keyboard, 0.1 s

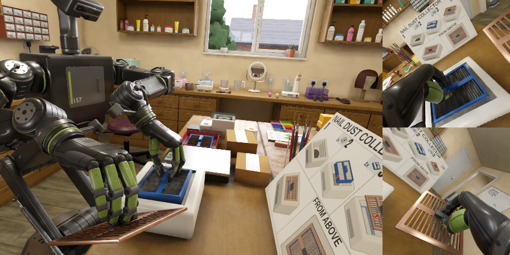R -92 242 318, 38 84 -39, 82 -50 -28, 9, tips 15 33 123, 21 56 127, 4 57 126, -12 49 122, -28 51 109. L -46 300 560, 8 99 -13, -98 10 20, 7, tips 15 -35 124, 21 -58 125, 3 -57 126, -13 -52 122, -28 -54 109. Base. Camera 394, 2 30 96, 100 -6 0

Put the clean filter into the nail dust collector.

R> x9 L> d1 f4 i1 j1 x7 middle 0 2 -1
